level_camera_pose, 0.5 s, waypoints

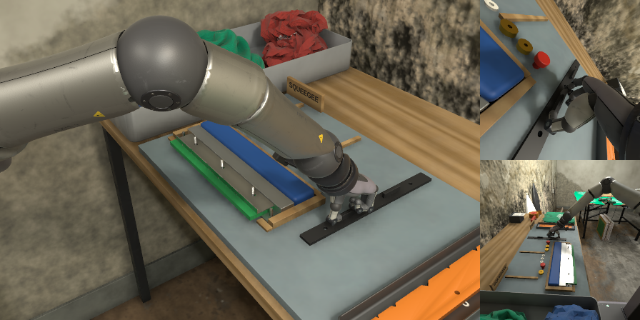R 171 558 633, 0 100 0, 83 0 56, 23, tips 13 15 91, 13 63 91, 5 37 58, -8 34 52. Base. Camera 582, -2 57 82, 100 3 0
R543640408500600500583500556023t500500500i500500500m500500500r500500500 B500500500

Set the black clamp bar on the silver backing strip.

R543636408500600500583500556008t501517495i503484494m500500496r500500498
